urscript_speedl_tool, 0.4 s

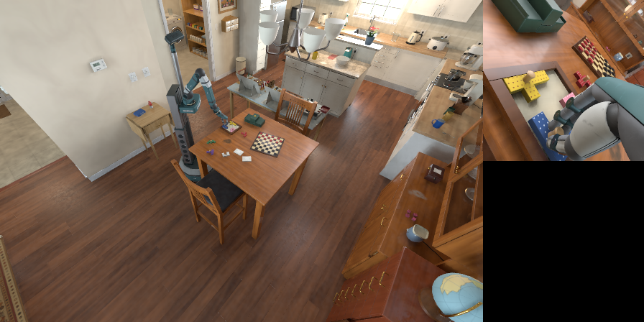R -170 1482 1851, 3 100 -8, 93 -6 -36, 4, tips 15 34 124, 25 53 126, 7 54 126. Base. Camera 1535, 1 76 66, 100 -1 0

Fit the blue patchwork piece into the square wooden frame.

speedl(in_tool([0.000, -0.002, 0.025, 0.00, 0.00, 0.00]), a=5)
rq_move(255)
set_thumb([0.000, 0.000, 0.000])
set_index([0.000, 0.000, 0.000])
set_middle([0.000, 0.000, 0.000])
set_base([0.000, 0.000, 0.000])
